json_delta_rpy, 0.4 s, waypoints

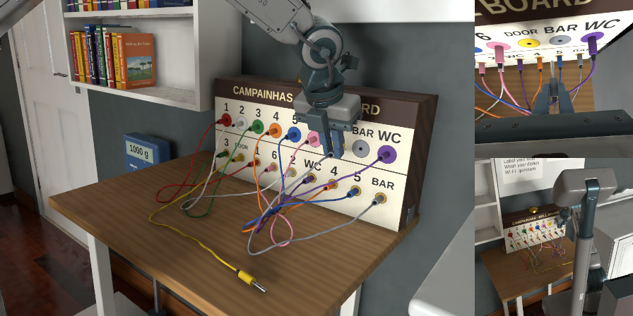R 740 -103 173, 42 8 -90, 18 -98 0, 12. Camera 160 -542 394, 58 75 -32, 79 -61 1

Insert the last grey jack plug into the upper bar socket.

{"arm": {"position": {"x": 28.0, "y": -12.6, "z": -6.1}, "rotation": {"roll": 0.0, "pitch": -0.3, "yaw": 0.0}, "grip": 0.00}}
